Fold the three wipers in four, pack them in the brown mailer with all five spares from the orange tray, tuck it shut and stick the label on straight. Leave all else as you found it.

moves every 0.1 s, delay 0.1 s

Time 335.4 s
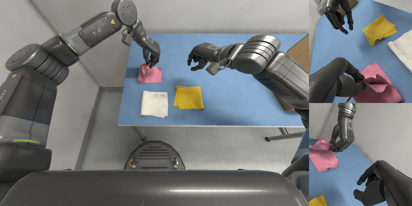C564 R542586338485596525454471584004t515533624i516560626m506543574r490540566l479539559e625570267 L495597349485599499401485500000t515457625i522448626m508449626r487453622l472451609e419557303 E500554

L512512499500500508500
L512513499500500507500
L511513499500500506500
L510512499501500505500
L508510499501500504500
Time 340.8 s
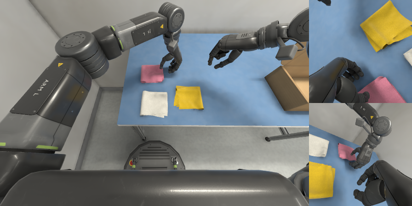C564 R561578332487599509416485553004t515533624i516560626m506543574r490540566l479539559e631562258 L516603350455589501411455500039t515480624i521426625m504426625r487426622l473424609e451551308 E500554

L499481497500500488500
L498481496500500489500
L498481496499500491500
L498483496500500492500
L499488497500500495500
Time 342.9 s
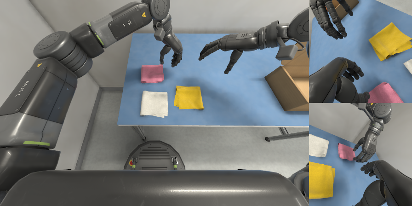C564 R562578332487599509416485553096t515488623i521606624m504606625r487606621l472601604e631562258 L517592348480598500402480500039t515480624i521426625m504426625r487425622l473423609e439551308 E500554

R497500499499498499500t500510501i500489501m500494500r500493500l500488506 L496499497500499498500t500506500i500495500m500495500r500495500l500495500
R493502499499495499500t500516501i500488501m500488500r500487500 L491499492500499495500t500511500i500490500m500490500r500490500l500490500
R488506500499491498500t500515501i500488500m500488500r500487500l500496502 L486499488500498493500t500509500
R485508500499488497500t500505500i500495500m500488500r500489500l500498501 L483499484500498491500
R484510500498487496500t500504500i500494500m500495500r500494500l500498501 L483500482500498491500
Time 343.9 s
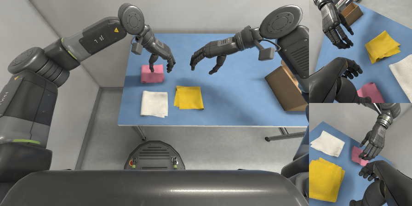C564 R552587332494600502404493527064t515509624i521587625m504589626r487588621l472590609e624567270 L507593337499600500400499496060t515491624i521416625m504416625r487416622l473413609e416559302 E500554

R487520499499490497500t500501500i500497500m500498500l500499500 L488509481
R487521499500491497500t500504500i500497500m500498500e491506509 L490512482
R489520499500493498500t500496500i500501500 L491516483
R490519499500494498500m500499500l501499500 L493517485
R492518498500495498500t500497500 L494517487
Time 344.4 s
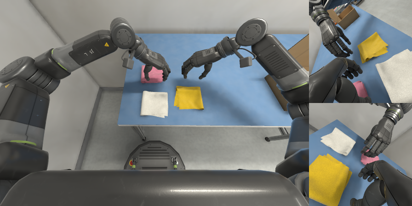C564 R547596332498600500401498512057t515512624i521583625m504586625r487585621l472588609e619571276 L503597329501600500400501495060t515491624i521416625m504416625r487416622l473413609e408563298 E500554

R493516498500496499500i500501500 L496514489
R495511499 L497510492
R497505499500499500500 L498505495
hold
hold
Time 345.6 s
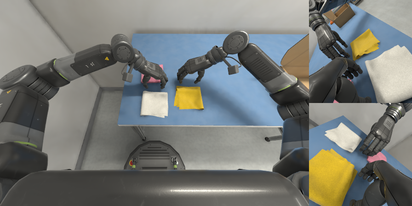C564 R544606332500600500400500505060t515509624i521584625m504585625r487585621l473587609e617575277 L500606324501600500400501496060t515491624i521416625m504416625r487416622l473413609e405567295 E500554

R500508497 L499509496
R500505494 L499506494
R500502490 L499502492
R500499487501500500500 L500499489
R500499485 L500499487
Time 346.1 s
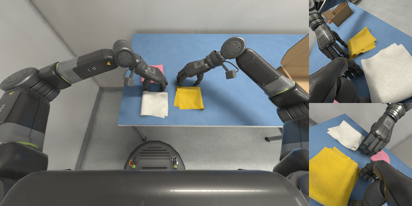C564 R544610330500600500400500505060t515509624i521584625m504585625r487585621l473587609e618576275 L501610322500600500400500496060t515491624i521416625m504416625r487416622l473413609e405569295 E500554

R500499485 L499499487
R500499484 L499499488
R500499484 L499499489
R500499484 L500499489
R500499484 L499500489
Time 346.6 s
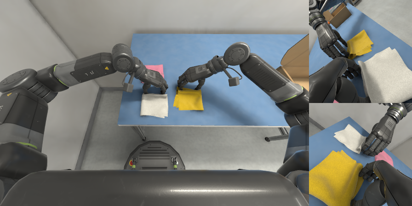C564 R544610323500600501400500505060t515509624i521584625m504585625r487585621l473587609e621576270 L501610316500600500400500496060t515491624i521416625m504416625r487416622l473413609e403569294 E500554

R500499484 L499499488
R499499484 L499499489
R499499485 L500499489
R500499485 L499500490
R500499485 L499499490
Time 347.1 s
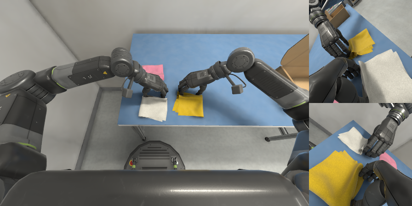C564 R544610316500600501400500505060t515509624i521584625m504585625r487585621l473587609e624575266 L501610311500600500400500495060t515491624i521416625m504416625r487416622l473413609e402570293 E500554

R500499484 L499499490
R499499485 L500499491
R500499486 L500499491e501512497
R499499486 L499499492e503522495
R500499487e505494494 L499499492e505526493
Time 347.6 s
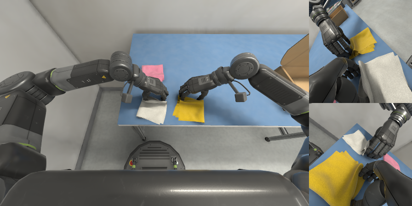C564 R545610309500600501400500505060t515509624i521584625m504585625r487585621l473587609e627573262 L501610307500600500400500495060t515491624i521416625m504416625r487416622l473413609e401571292 E500554

R499499488 L499499494e505523494
R500499489 L500499494e505519494
R499499489 L500500495e505516495
R500498491 L499499495e504513495
R499499492 L499499496e503511496
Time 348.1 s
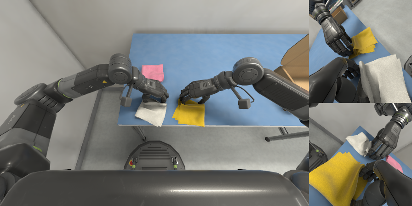C564 R545610303500600500400500505060t515509624i521584625m504585625r487585621l473587609e630571258 L501610304500600500400500495060t515491624i521416625m504416625r487416622l473413609e404582289 E500554

R499499495 L499499497e502507498
hold
hold
hold
hold
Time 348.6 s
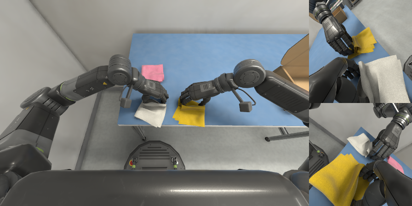C564 R545610301500600500400500505060t515509624i521584625m504585625r487585621l473587609e630570257 L501610303500600500400500495060t515491624i521416625m504416625r487416622l473413609e404585288 E500554

R499497502 L500497502
R499495505 L500496505
R499494509 L500496509
R500496511 L499497511
R500498513 L499498514
R500498514 L499498515
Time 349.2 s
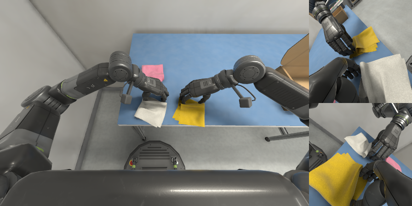C564 R545608305500600500400500505060t515509624i521584625m504585625r487585621l473587609e629571259 L501609306500600500400500496060t515491624i521416625m504416625r487416622l473413609e405584289 E500554

R499497515500499499500 L499498515
R499496516 L499496515
R499495516500500500500 L499494516
R500493516 L500492516
R501490515 L500489514
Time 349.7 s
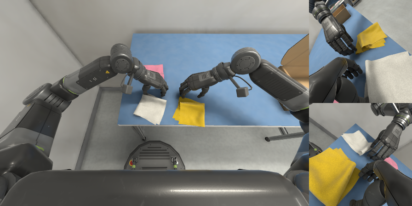C564 R545607312500600500400500504060t515509624i521584625m504585625r487585621l473587609e626573265 L501608314500600500400500496060t515491624i521416625m504416625r487416622l473413609e407583291 E500554

R501489512 L499488510
R501488509 L498487507
R501487506 L498487504
R502486504 L498486502
R502486502 L499486501
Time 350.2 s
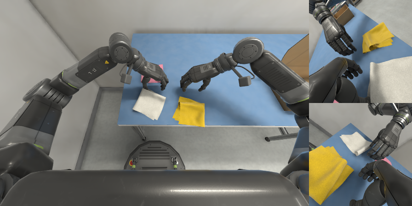C564 R546603318500600500400500505060t515509624i521584625m504585625r487585621l473587609e624572268 L500602320500600500400500496060t515491624i521416625m504416625r487416622l473413609e409580293 E500554

R502486501 L499486500
R502488500 L498488500
R501492500 L498492499
R500496499
hold
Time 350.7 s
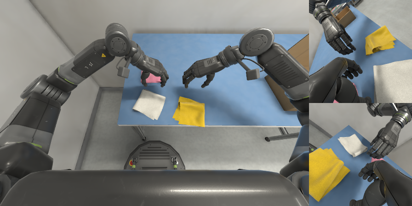C564 R547597319500600500400500505060t515509624i521584625m504585625r487585621l473587609e624570270 L500597320500600500400500495060t515491624i521416625m504416625r487416622l473413609e409577295 E500554

hold
R499499499
hold
R498499499
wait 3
R496499493500501497500t500503500i500497500m500497500r500497500l500498500
R494500487499502493500t500505500i500495500m500495500r500495500l500496500
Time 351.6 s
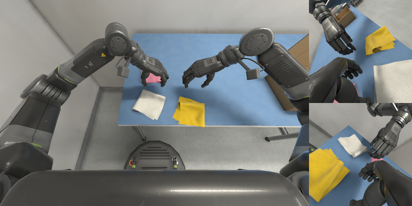C564 R547597319500600500400500505060t515509624i521584625m504585625r487585621l473587609e623570270 L500597320500600500400500496060t515491624i521416625m504416625r487416622l473413609e409577295 E500554

R491500481499503491500i500495500r500495500l500496500
R490501479499503490500t500504500i500495500m500495500r500495500l500496500
R490501476500503490500t500503500i500498500m500499500l500497500
R491502474500503491500t501514498i500493499m500496499r500495500l500495500
R492502471500503494500t500503500i500497500m500496500l500497500e501495500
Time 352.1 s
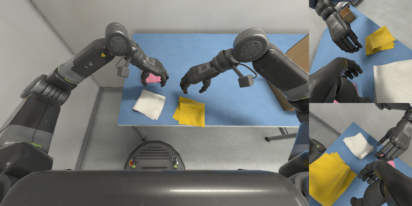C564 R544598312512599498401513508049t515515624i521578625m504579625r488579621l473581609e622569272 L500597320500600500400500496060t515491624i521416625m504416625r487416622l473413609e409577295 E500554

R493503469499502497500t500507499i500495500m500497500r500498500l500498500
R494503466t501517496i500489498m500494499
R495504464t500501500i500499500m500500501
R495505466t500492502i500504501m500500501
R496505471m500502501
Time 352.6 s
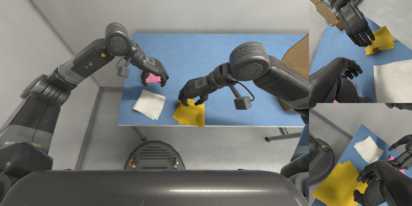C564 R541599297520598498403520512024t516531622i521567624m504573624r488575621l473577609e624568270 L500597320500600500400500496060t515491624i521416625m504416625r487416622l473413609e409577295 E500554

R497507480
R499509488t500498500
R499512495
R499514498
R499510499
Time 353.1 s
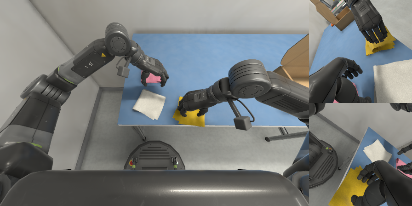C564 R540604287520598497403520512040t515519625i521574626m504575626r488575621l473577609e626569266 L500597320500600500400500496060t515491624i521416625m504416625r487416622l473413609e409577295 E500554

hold
hold
hold
R499500499
R500501499
R500502499
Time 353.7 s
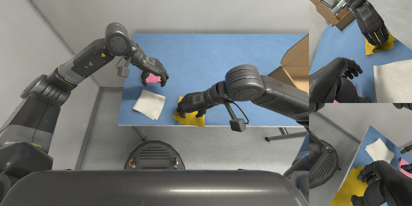C564 R540607287519598497403520512040t515519625i521574626m504575626r488575621l473577609e626571265 L500597320500600500400500496060t515491624i521416625m504416625r487416622l473413609e409577295 E500554

hold
hold
R499500499
R499501499
hold
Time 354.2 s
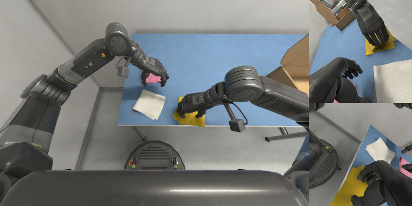C564 R540608287519598497403520512040t515519625i521574626m504575626r488575621l473577609e626571265 L500597320500600500400500496060t515491624i521416625m504416625r487416622l473413609e409577295 E500554

R499500500
R499500502500502499500i500501500
R498500504500504499500
R498500506500505500500
R497501506500504500500
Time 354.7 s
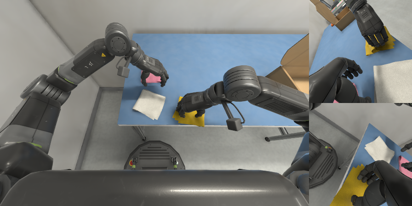C564 R539608288520598496403520515040t515519625i521573625m504574625r488575621l473577609e626571266 L500597320500600500400500496060t515491624i521416625m504416625r487416622l473413609e409577295 E500554

R497500505501504500500i501502500
R497500504501504499500
R498500505500505500500i500503500
R498500504500504500500i500503500
hold
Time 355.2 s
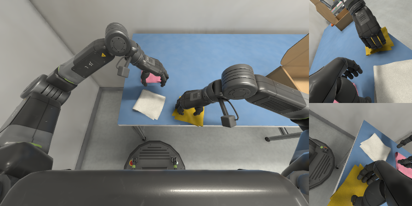C564 R539609290519598495404520521039t515519625i522573625m504574625r488575621l473577609e625572267 L500597320500600500400500496060t515491624i521416625m504416625r487416622l473413609e409577295 E500554

Ri500503501
hold
Rm500502500
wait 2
Ri499504501 L500499499500500499500
L501498498500502497500
Rm499500501 L503496496500503496500e497499499
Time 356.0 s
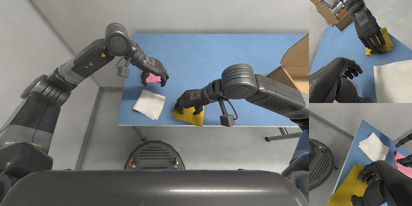C564 R538608291519598495405520523040t515519625i521573626m504575625r488575621l473577609e625572267 L500597320500600500400500496060t515491624i521416625m504416625r487416622l473413609e409577295 E500554

Ri500504500 L504494495499505494500e496497499
L506492493499506492500e496498499
Ri500504500 L508490492499507489500e496500498
Ri500504500m501500500 L510487491499508487500e495500497
L511484491499509485500e495500497
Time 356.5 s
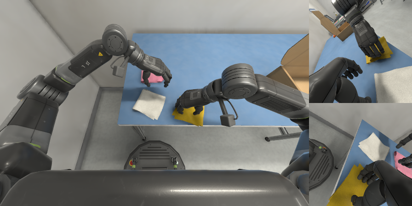C564 R538608291519598495405519523040t515519625i521574625m503574626r488575621l473577609e625572267 L504593317514599498401514505060t515491624i521416625m504416625r487416622l473413609e408576294 E500554

L511480491499509482500e494500496
L512477492499508480500e493501496
Rm500501500 L511472494499506477500e492500495
L511469497500504476500e492501495
L509464502500502474500e491500494
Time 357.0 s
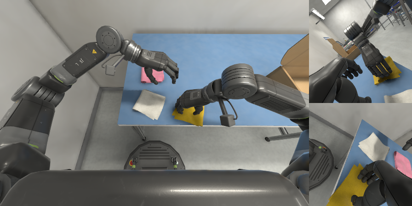C564 R538608291519598495405519523040t515519625i521575625m504574625r488575621l473577609e625572267 L511582314545589493413545518060t515491624i521416625m504416625r487416622l473413609e405576292 E500554

L507461507500499473500e491500494
Ri500502501 L503459514500495472500e490500493
L499458520501490472500e489501493
L495459528500486473500e489501492
L490462535500482475500e490501492
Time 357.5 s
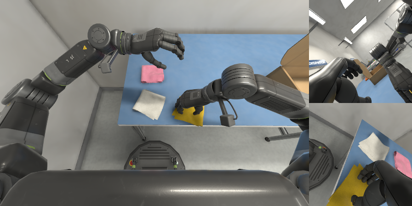C564 R538608291519598495405519523040t515519625i521575626m504575625r488575621l473577609e625572267 L515564319577564498437576515060t515491624i521416625m504416625r487415622l473413609e400576290 E500554

Rm499500500 L484466542499478478500e490500492
R500501499 L477473549497475482500e489500491
L471481554495472486500e489500492
Ri501502500 L467491557493470490500e490499492
Rm501500500 L464503556491470496500e491500492
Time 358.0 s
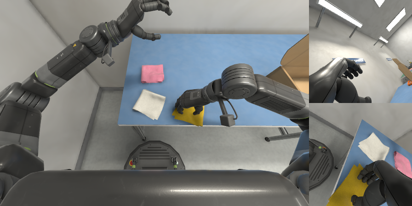C564 R538608291519598495405519523040t515519625i521574626m503574625r488575621l473577609e625572267 L505547345588534533467594491060t515491624i521416625m504416625r487416622l473413609e395575286 E500554

L461514554488470501500e492499493
L461523549486472505500e493499494
L463534543483475510500e495498497
L466538536482479514500e498497499
L472543526481484517500e501497502
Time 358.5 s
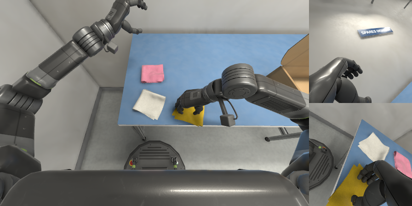C564 R538608291519598495405519523040t515519625i521574625m504574625r488575621l473577609e625572267 L485558371563550560473586456060t515491624i521416625m504416625r487416622l473413609e391574283 E500554

Ri500503501 L477543517480490520500e503496504
L484543507479496521500e505496507
L489540498480502521500e507495508
Ri500503500 L495536490481508521500e508494509
L498528484483514520500e509493510
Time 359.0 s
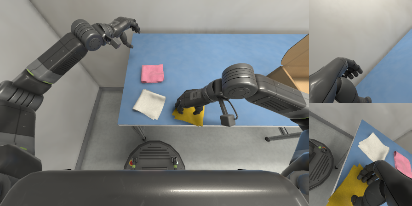C564 R538608291519598495405519523040t515519625i521574626m504574625r488575621l473577609e625572267 L475582376534584541454553429060t515491624i521416625m504416625r487415622l473413609e393572285 E500554

L500522479485518518500e509494510
L501515477488521515500e509494509
L502508477490523513500e509494509
Ri499502500 L502504477493523511500
L502501478495524508500
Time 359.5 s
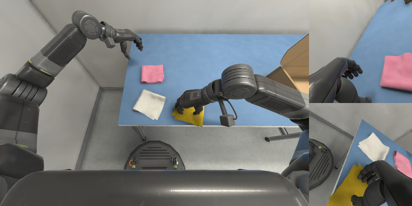C564 R538609291519598495405519523040t515519625i521574625m504574625r488575621l473577609e625572267 L475591364517598512422521442060t515491624i521416625m504416625r487415622l473413609e396569289 E500554

Rm499500500 L501498480497523505500
Ri500502501 L501495481497522503500
L501494483499521502500
L500493485499519501500e505494505
L500493487500517500500e504494504
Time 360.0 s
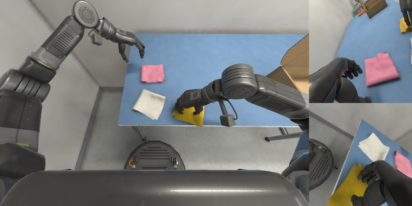C564 R538608291519598495405519523040t515519625i521574626m503574625r488575621l473577609e625572267 L475590355513599503404513475060t515491624i521416625m504416625r487415622l473413609e400568292 E500554

Rm501500500 L500493489500515499500e503495503
L500494490501513499500
Ri501502500 L500495492500510499500
L500495494500507499500
L500496497500504499500
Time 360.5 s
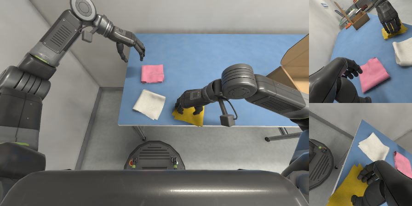C564 R538609291519598495405519523040t515519625i521574625m504574625r488575621l473577609e625572267 L475588350514599500401514497060t515491624i521416625m504416625r487415622l473413609e401566293 E500554

L500498498
L500499499500501500500
hold
Ri500503500
hold
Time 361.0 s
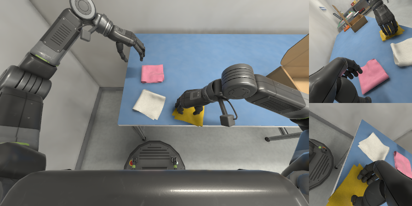C564 R538609291519598495405519523040t515519625i521574625m504574625r488575621l473577609e625572267 L475587350515599500401515500060t515491624i521416625m504416625r487415622l473413609e402566294 E500554

R500499499t500502499i500501500r500497500l500498500
R500491499t500501499i500500501m500499500r500499500l500499500
R500484499t500504500i500498500m500497500r500498500l500498500
R499481499t499500500i500499500m499500500r500496500l500495500
R497483499t500511499i500494499m500498500
R492485501t500501500i500497500m500498500r500499500l500499500
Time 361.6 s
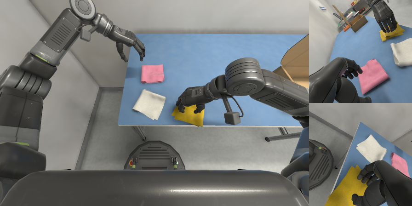C564 R538604291519598495405520523036t515522624i521573625m504572625r488572621l473574609e625571268 L476587350515599500401515500060t515491624i521416625m504416625r487415622l473413609e402566294 E500554

R486487504500501500500t501507499i500496500r500497500l500497500
R478488506500502501500t500496500i500500501r500501500l500501500
R471489508501503501500t500497501
R463490510501503502500i500501500
R459491512501504502500
